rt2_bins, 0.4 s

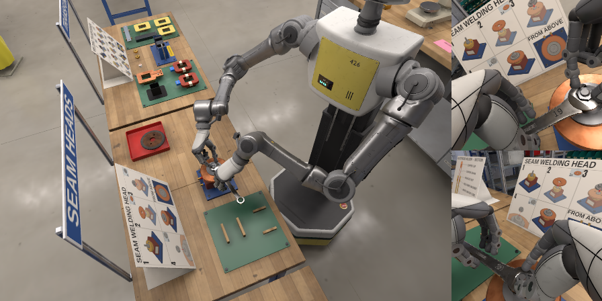R 574 -224 139, -8 58 -81, 99 13 0, 7, tips 16 34 134, 17 68 135, 7 47 80, -11 43 72. L 591 -124 125, -1 -8 -100, -99 13 0, 23, tips 15 -28 134, 25 -67 136, 6 -67 135, -12 -67 131. Base. Camera 927 370 1121, -35 -49 -80, -75 65 -7

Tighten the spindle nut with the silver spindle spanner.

0 127 128 128 128 129 82 232 128 127 128 128 128 128 128 128 128 128 128 128 145 123 128 129 128 84 236 128 126 129 128 128 128 128 128 128 128 128 128 128 128 128
